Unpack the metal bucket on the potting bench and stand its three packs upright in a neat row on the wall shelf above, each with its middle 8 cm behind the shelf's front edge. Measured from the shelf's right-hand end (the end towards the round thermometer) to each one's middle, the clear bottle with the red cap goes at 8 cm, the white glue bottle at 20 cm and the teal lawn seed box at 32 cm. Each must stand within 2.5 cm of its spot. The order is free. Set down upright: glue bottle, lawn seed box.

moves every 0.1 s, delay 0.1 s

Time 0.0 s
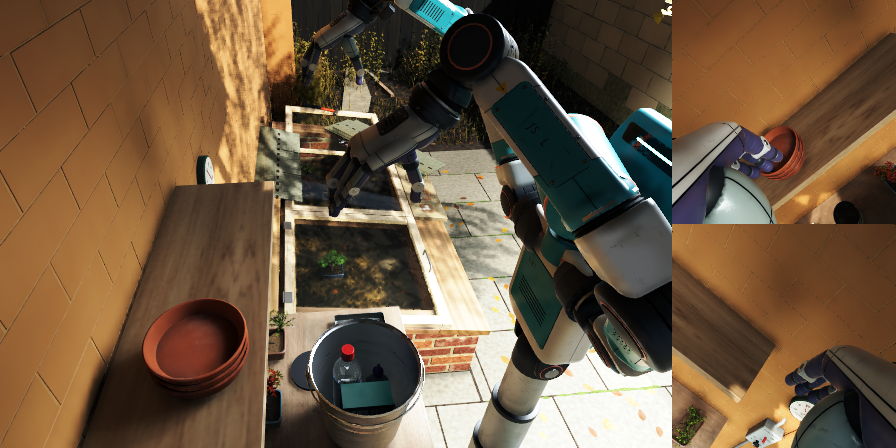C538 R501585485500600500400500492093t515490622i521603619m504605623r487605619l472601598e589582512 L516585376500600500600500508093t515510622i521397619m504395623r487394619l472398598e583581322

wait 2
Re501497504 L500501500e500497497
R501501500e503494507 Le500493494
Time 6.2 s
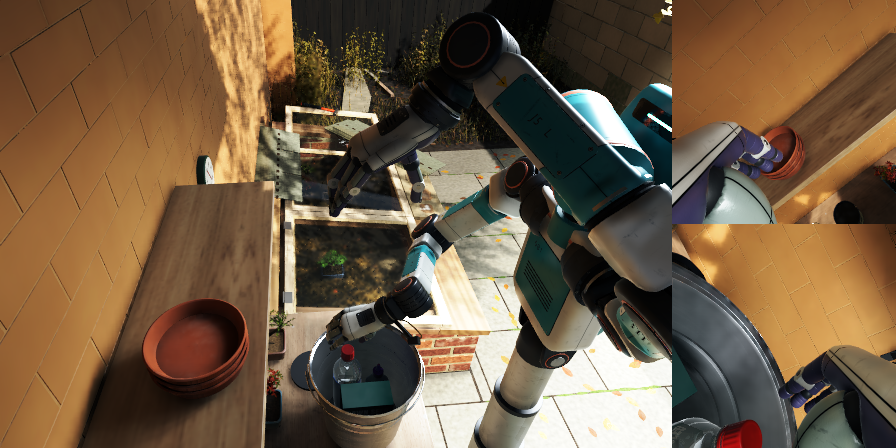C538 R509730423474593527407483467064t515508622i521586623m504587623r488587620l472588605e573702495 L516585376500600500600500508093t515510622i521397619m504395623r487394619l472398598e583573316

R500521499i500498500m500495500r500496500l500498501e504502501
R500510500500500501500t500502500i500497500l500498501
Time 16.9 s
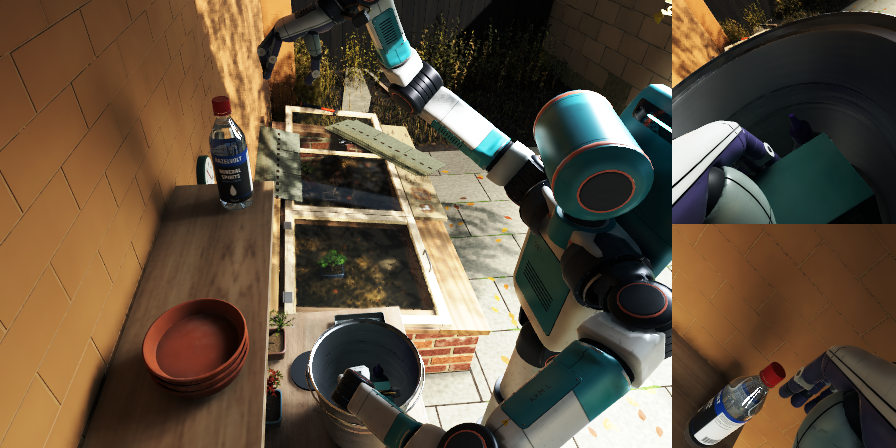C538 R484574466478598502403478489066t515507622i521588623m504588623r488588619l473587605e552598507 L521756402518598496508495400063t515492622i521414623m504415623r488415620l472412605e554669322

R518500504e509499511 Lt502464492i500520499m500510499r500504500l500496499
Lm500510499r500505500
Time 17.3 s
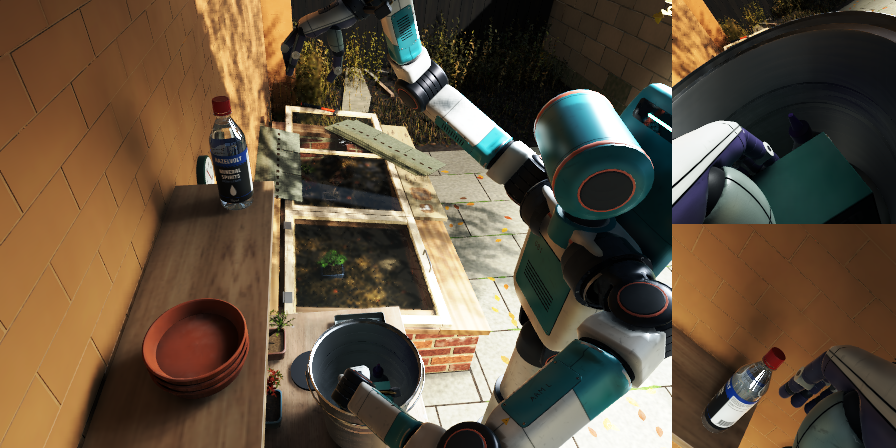C538 R490574467479598498403479492066t515507622i521588623m504588623r488588619l473587605e554598510 L521756401518598496508494401060t515491623i521416623m504416623r487416620l472409604e554669322

R501499500
Ll500496499
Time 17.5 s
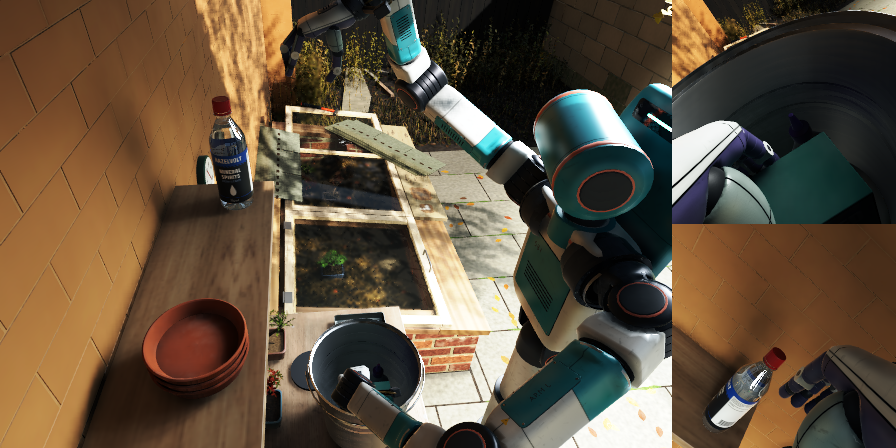C538 R490574467480598498402479492066t515507622i521588623m504588623r488588619l473587605e554598510 L521756401518598496508494401060t515491623i521416623m504416623r487416620l472410604e554669322

R502499499
L500500501
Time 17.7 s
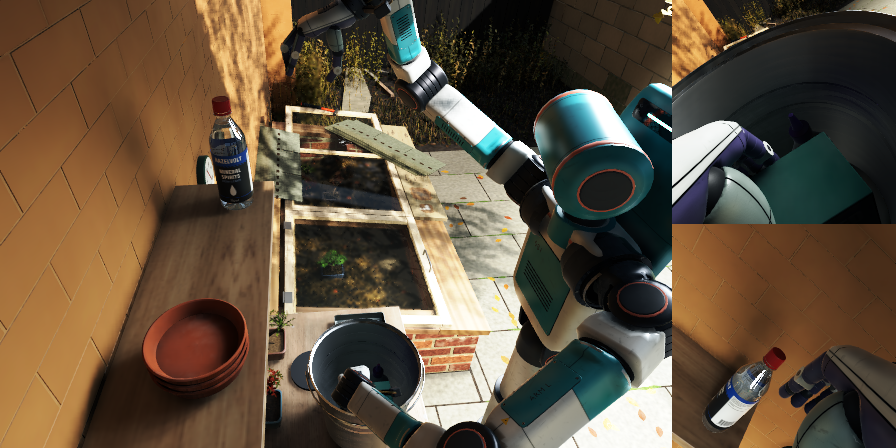C538 R491574467480598498402479492066t515507622i521588623m504588623r488588619l473587605e554598510 L521756401518598496508494401060t515491623i521416623m504416623r487416620l472410603e554669322

hold
R501499501 Ll500501501
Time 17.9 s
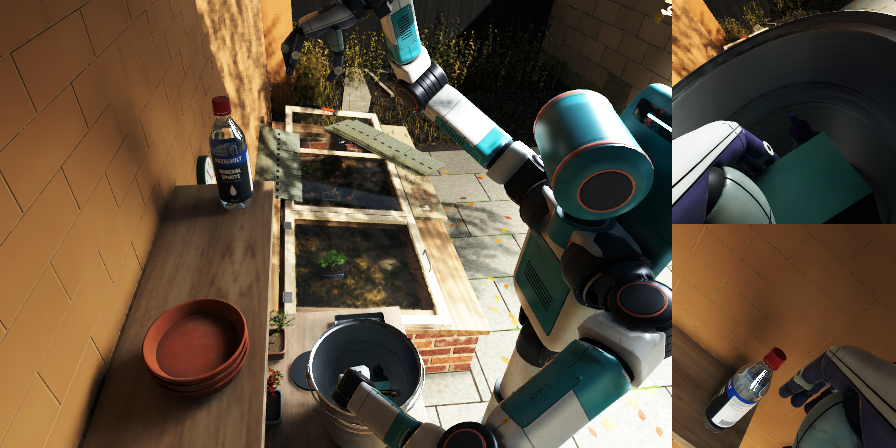C538 R491574467480598498402480492066t515507622i521588623m504588623r488588619l473587605e554597510 L521756402518598496508494401060t515491623i521416623m504416623r487416620l472407603e554669322

hold
hold
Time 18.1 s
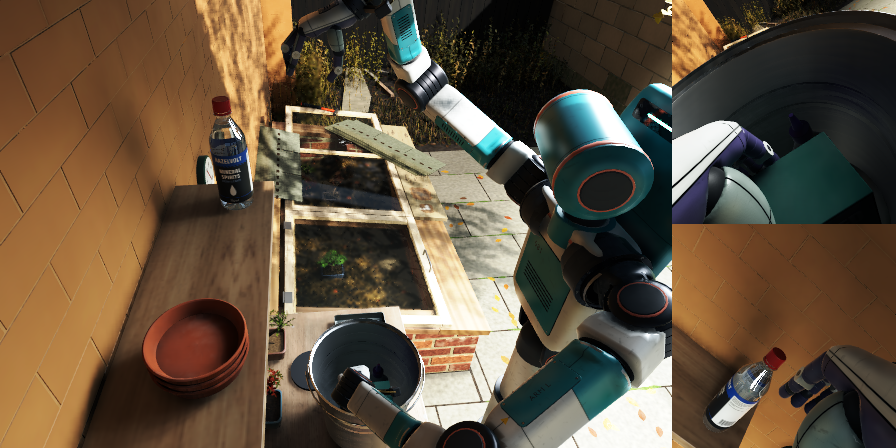C538 R491574467480598498402479492066t515507622i521588623m504588623r488588619l473587605e554597510 L521756402518598496508494401060t515491623i521416623m504416623r487416620l472407603e554669323

Ri500501500r500501500l500501500 L500490500l500502501
L501480499e497486493
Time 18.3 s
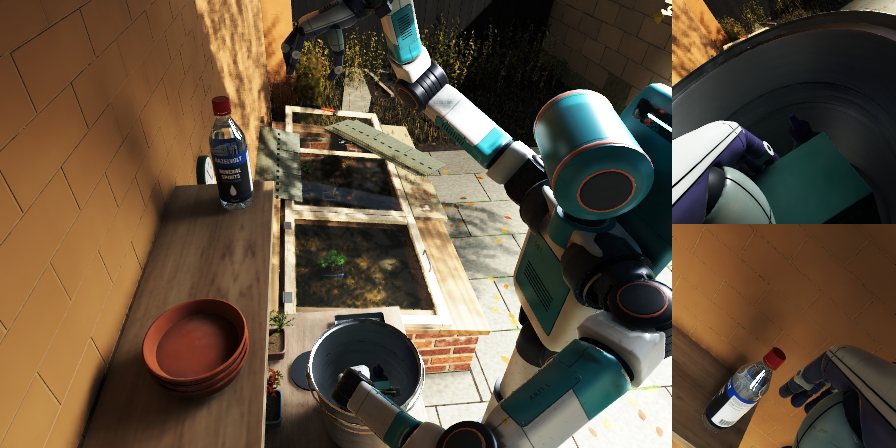C538 R491574467480598498402479492066t515507622i521588623m504588623r488588619l473587605e554597510 L521756402518598496508494401060t515491623i521416623m504416623r487416620l472408603e554669323

Rl500501500 L500468500
Rl499502499 L500458500
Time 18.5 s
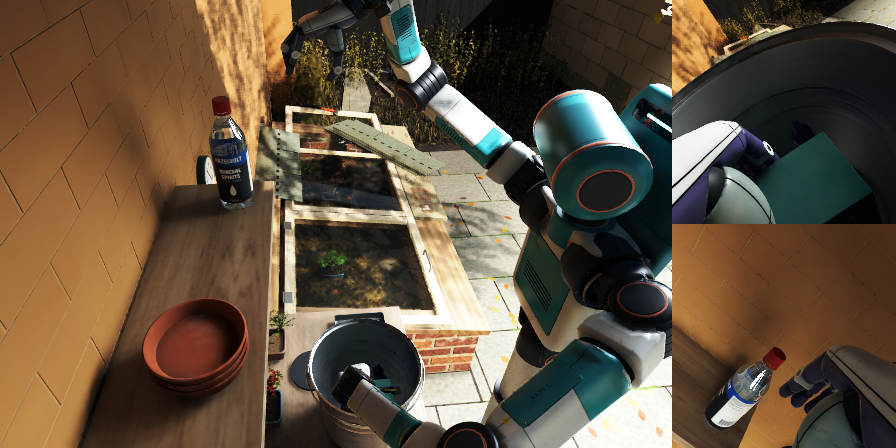C538 R491574467480598498402480492067t515507622i521588623m504588623r487589619l473588605e554597510 L521751401518598496508494401060t515491623i521416623m504416623r487416620l472409604e553664320

L500450500t501465491l500502501
L500446500e498469488
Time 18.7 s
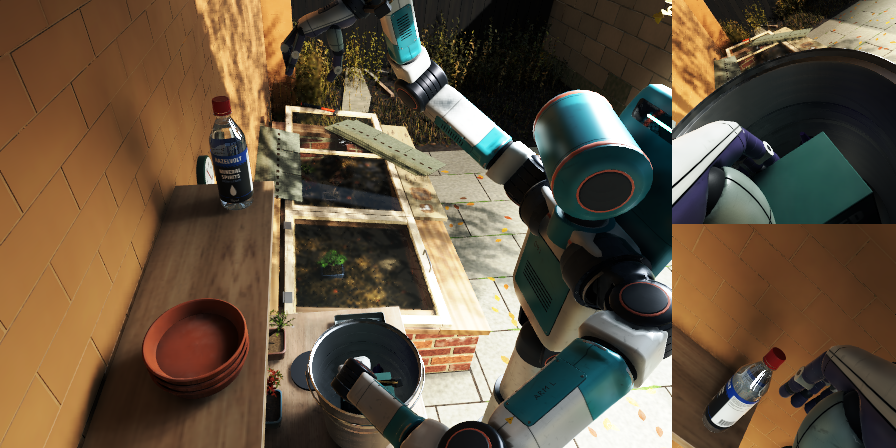C538 R491574467480598498402480492067t515507622i521589623m504588623r487589619l473588604e554597510 L521744401518598496509495401060t515491623i521416623m504416623r487416620l472409604e553661318

Rl500499501 L500445500e498468490
R503502500l501498501 L501445500e500470490
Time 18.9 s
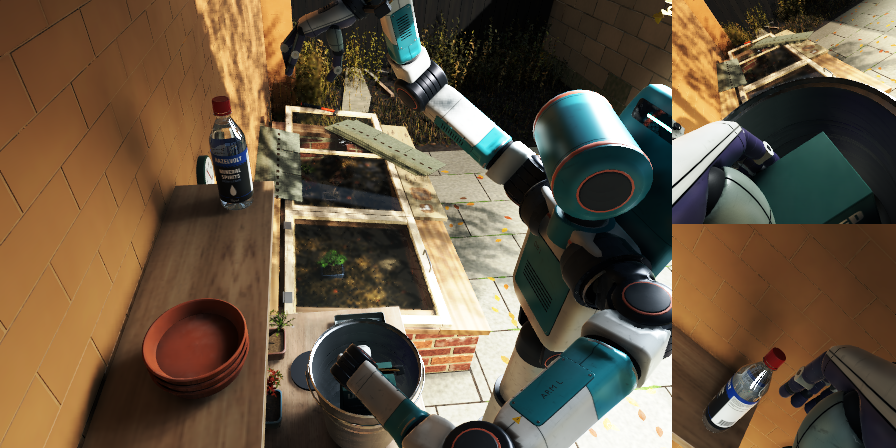C538 R490574467480598498402480492067t515507622i521589623m504588623r487589619l472590604e554597510 L521729401517598497509495400060t515491623i521416623m504416623r487416620l472411604e553651314

R507516501500497500500l501499501 L502444501e501472491
R509531501500493499500l500501500 L500444500e501471493
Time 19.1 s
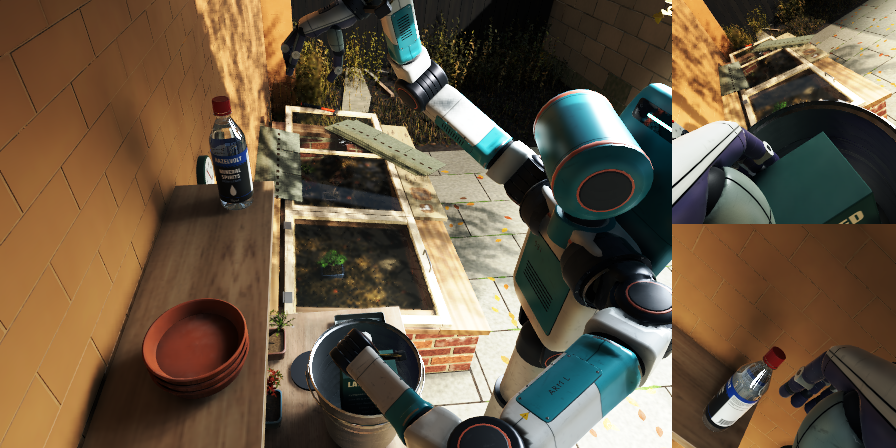C538 R492575467479598498403479491067t515507622i521589623m504588623r487589619l472588605e555600512 L521718402517598496508495400060t515491623i521416623m504416623r487416620l472411604e553645312

R510543501501489498500 L499445500e502473494
R512549501501486498500 L499445501e501473495
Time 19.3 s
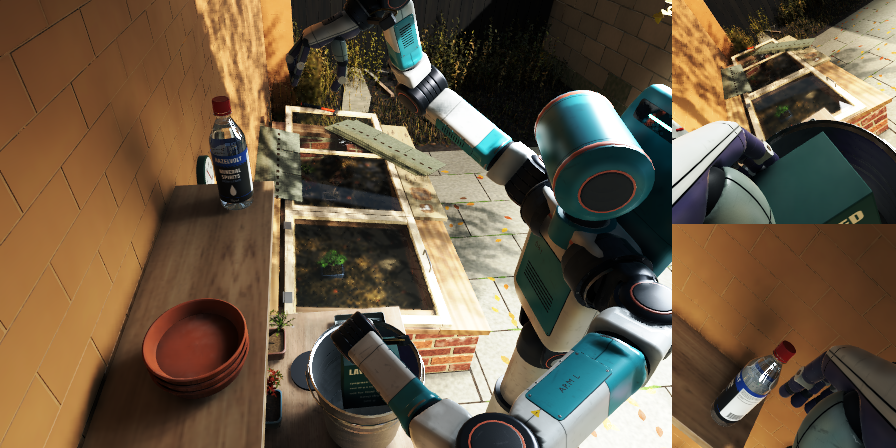C538 R493581467480598498403480487067t515507622i521589623m504588623r487589619l473588604e555603515 L521708401517598497509495401060t515491623i521416623m504416623r487416620l472411604e553642311

R515551502500485498500 L499445500500495500500e503471496
R515550502500484497500 L498445500500490500500e506470494
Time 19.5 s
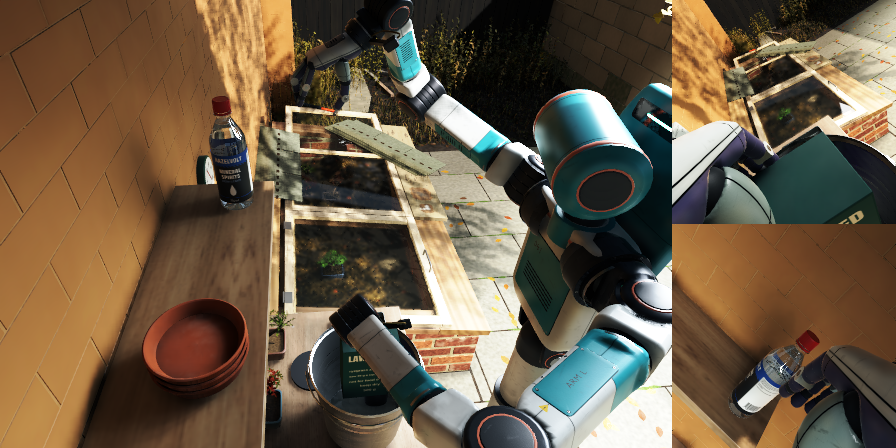C538 R496596468482598497405482474067t515507622i521589623m504588623r488589619l472589604e560615524 L521694402517598497510495401060t515491623i521416623m504416623r487416620l472411604e554633310

R515549501501482497500 L496446501500486500500
R514549502501482497500 L494448501500483500500
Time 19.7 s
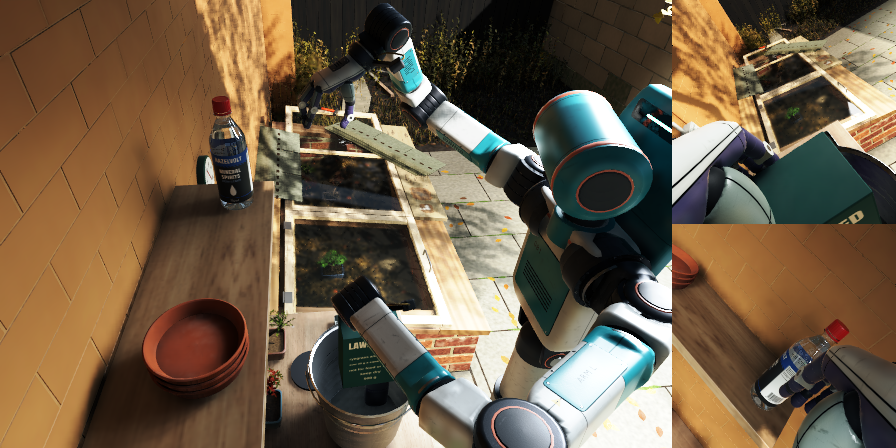C538 R498604468484599495408483465067t515507622i521589623m504588623r488589619l472589604e562618527 L520685402517598498516495401060t515491623i521416623m504416623r487416620l472411604e555629309

R513546502501482497500 L492450501501482500500
R512544501501481497500e523518516 L492453501501482500500e509471497
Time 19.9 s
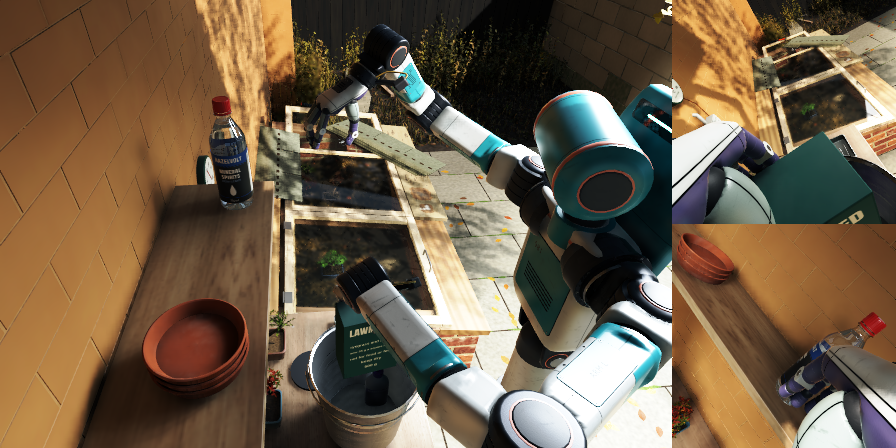C538 R502618468487599494415486450067t515507622i521589623m504588623r488589619l472589604e569628533 L518671402517598501532495406060t515491623i521416623m504416623r487416620l472411604e557620307

R512543501501482497500 L493456501501482501500e509469500
R512541501501482497500 L493457501500482501500
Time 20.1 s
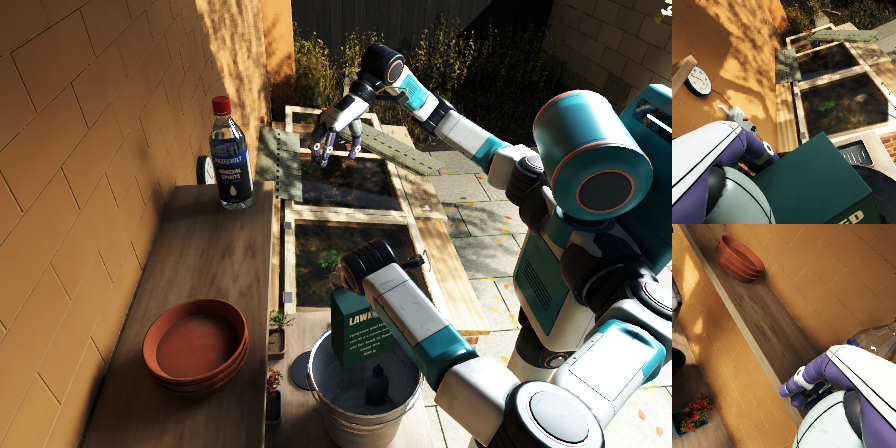C538 R505627468490599494423488437067t515507622i521589623m504588623r488589619l472589604e574631537 L516661402517598504545496411060t515491623i521416623m504416623r487416620l472411604e559613307

R511541500501482497500 L493459500500482501500
R510540500501482497500 L493460501501482501500
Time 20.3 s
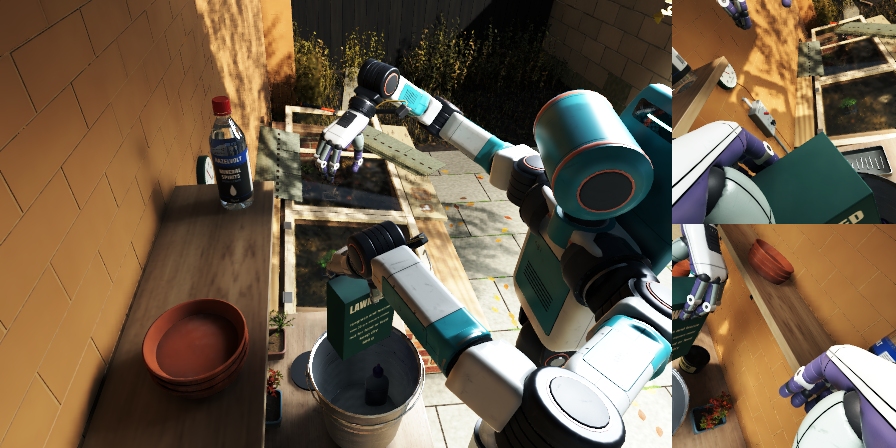C538 R507637468493600493432491427067t515507622i521589623m504588623r488589619l472589604e577634538 L515652402516599506557496418060t515491623i521416623m504416623r487416620l472411604e561608308

R511540499501482497500 L494461501501482501500
R511539498501482497500 L494461501500482501500e509472507
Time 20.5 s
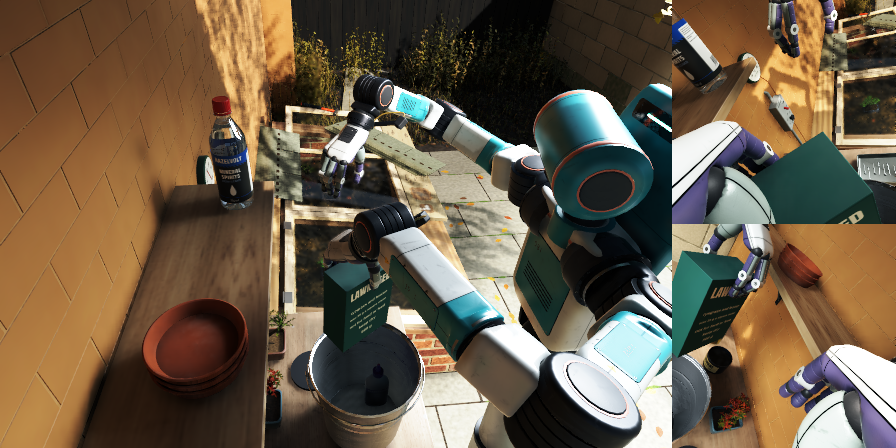C538 R509644468496600494440492420067t515507622i521589623m504588623r488589619l472589604e579635539 L513646403514599509566497425060t515491623i521416623m504416623r487416620l472411604e562605308

R511539497501482497500 L493461501500481501500e509471509
R511538496501482498500 L493461501501481501500e509473511
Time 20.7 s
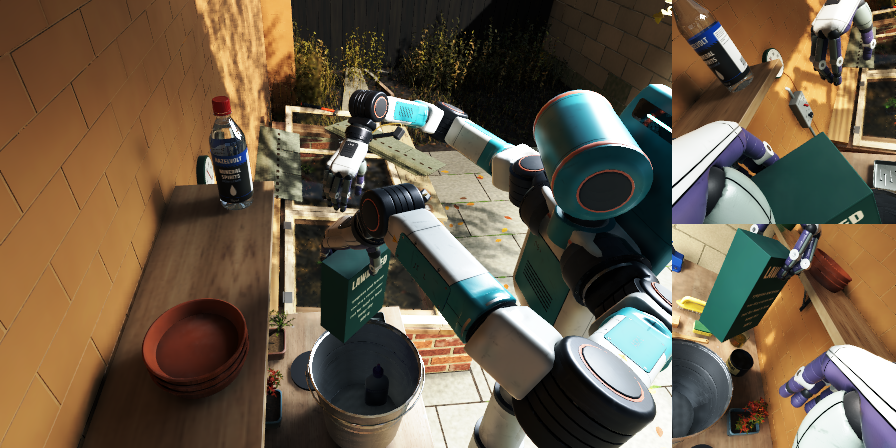C538 R512655468500600494455495411067t515507622i521589623m504588623r488589619l472589604e581638540 L511635403512599511578498437060t515491623i521416623m504416623r487416620l472411604e565596311

R511539495501482497500 L491461500501482500500e508475513
R511539493501482497500 L489461500500482500500e506476515
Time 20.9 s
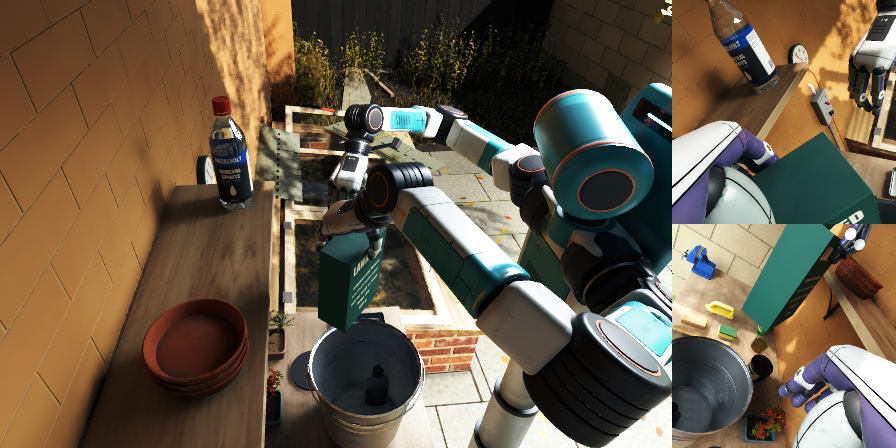C538 R514661467501600495464495407067t515507622i521589623m504588623r488589619l472589604e581639540 L510629403510599513585499447060t515491623i521416623m504416623r487416620l472411604e566593312

R511539491501482497500 L486461500500482501500e505476518
R511539490501482498500 L483462500500482501500t500465491r501505500l500501500e504477521
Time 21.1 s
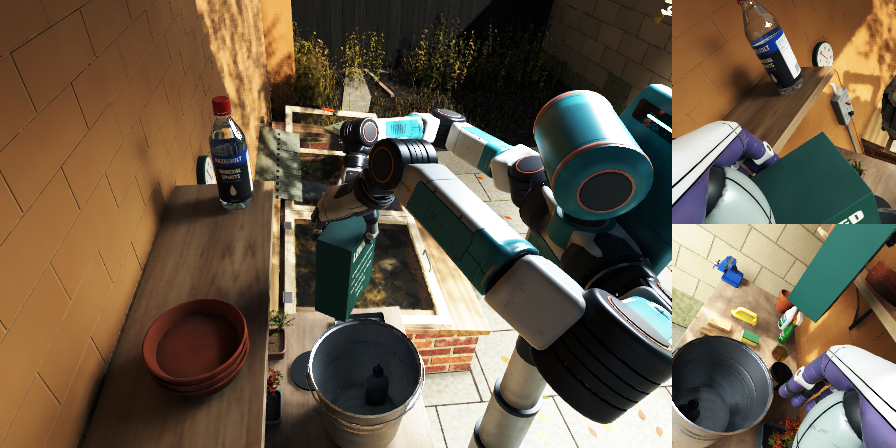C538 R516670466504600496478497403067t515507622i521589623m504588623r488589619l472589604e580641539 L507621403509599515591498459060t515491623i521416623m504416623r487416620l472411604e567588316

R511539487501482498500 L478462500500482501500e501479525
R511538483502482497500 L472464500500482501500e497482529
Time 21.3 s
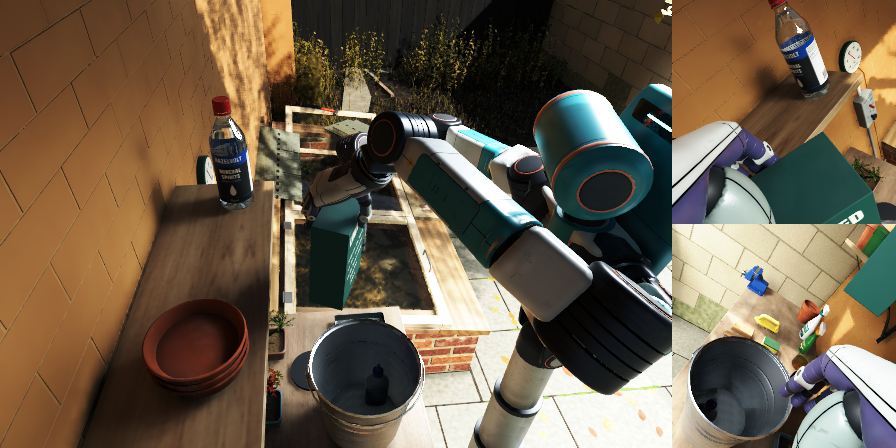C538 R519681463507600498495498400067t515507622i521589623m504588623r488589619l472589604e576646537 L502611403505599516597499476060t515491623i521416623m504416623r488416620l472411604e568581323

R511538479502482497500 L464469499500483501500m500511498l499497499e493486533
R511538475501482498500 L456474498500484501500r500504500l499496499e488492537
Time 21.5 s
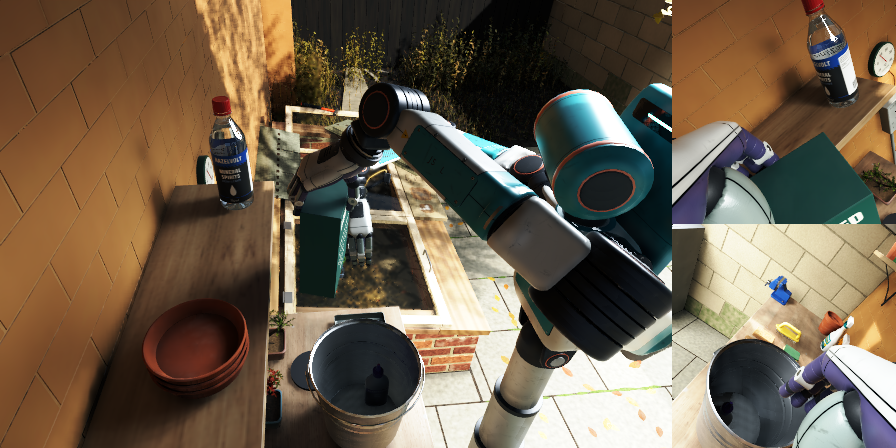C538 R521688460509600500506499400067t515507622i521589623m504588623r488589619l472589604e574648535 L497605403503599517599499486060t514491623i521416623m504416623r488415620l472412604e567579327

R511536469501482498500 L451484497500486502500e483500537
R512533463501482497500 L449493497500490502500e480507537
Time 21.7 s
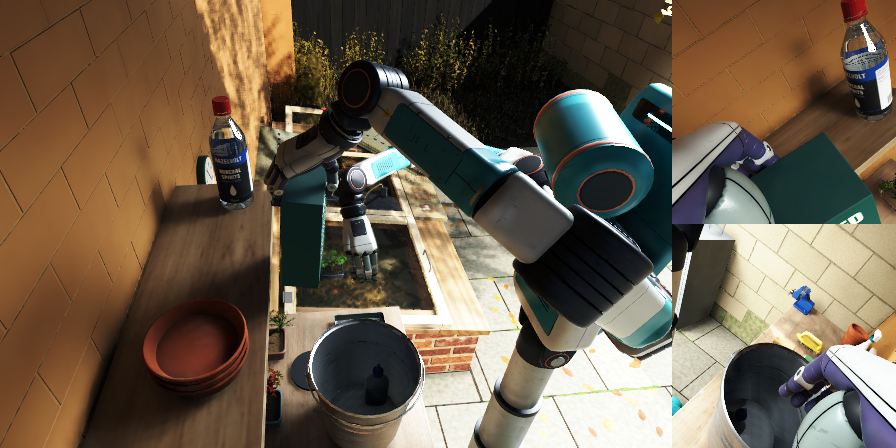C538 R524697455511599502520500402067t515507622i521589623m504588623r488589619l472589604e569653532 L487599403501599517600499498060t514491623i521416623m504416623r488415620l472409603e564577335

R511528457501483498500 L450498496500495501500t502466491l501501500e477513539
R510524454501485498500 L453501495e477518540
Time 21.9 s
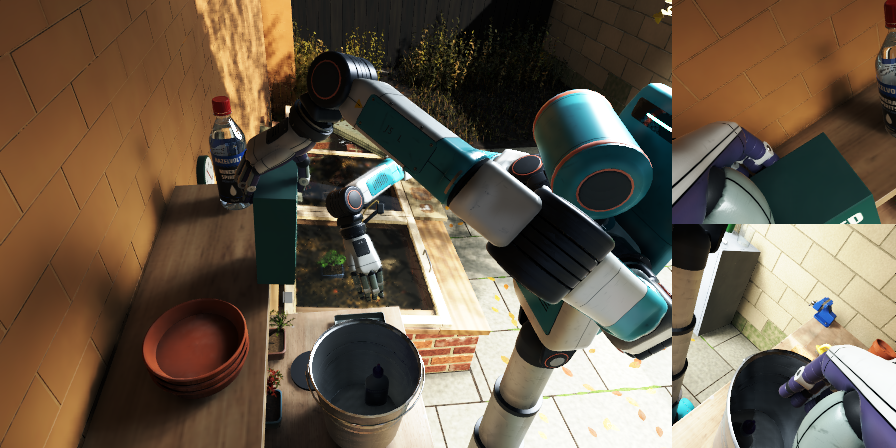C538 R527706444513599505537500407067t515507622i521589623m504588623r488589619l472589604e559660522 L473598402499598517600500508060t514490623i521416623m504416623r488415620l471408603e557580348

R510525455501486498500 L461506497500500501500e480519537
R508527460501488499500 L469510499l500497499e484519532
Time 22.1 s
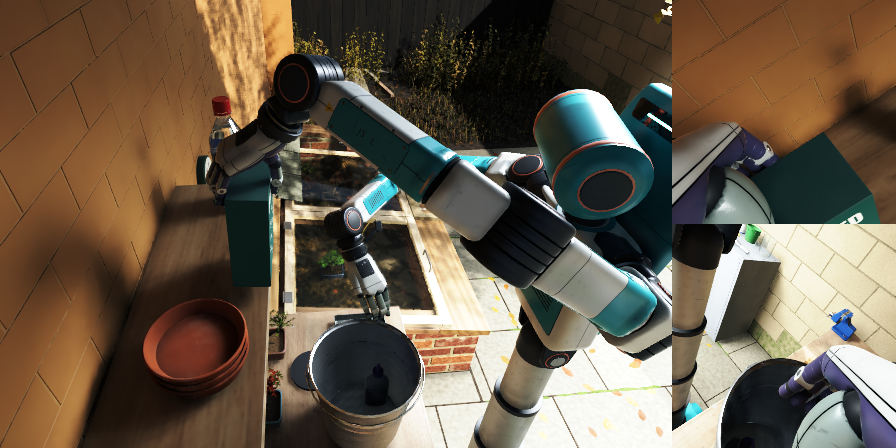C538 R529711434514599507547500412067t515507622i521589623m504588623r488589619l472589604e553665513 L463599401499598518600500508060t514490623i521416623m504416623r488415620l472409603e552585357

R506528473501492499500 L482511500e490514517
R504525486500496500500 L493510500e496508502
